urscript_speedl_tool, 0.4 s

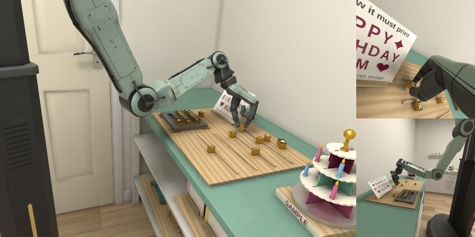R 280 400 969, 1 99 -15, 98 -3 -17, 3, tips 19 39 148, 22 69 150, 8 52 78, -13 50 70. Base. Camera 452, 2 38 93, 100 -6 0

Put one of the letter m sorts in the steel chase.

speedl(in_tool([0.005, -0.129, -0.082, -0.15, 0.00, -0.99]), a=5)
rq_move(255)
set_thumb([0.000, 0.000, 0.000])
set_index([0.000, 0.000, 0.000])
set_middle([0.000, 0.005, -0.003])
set_ring([0.000, 0.002, -0.004])
set_base([0.000, 0.000, 0.000])
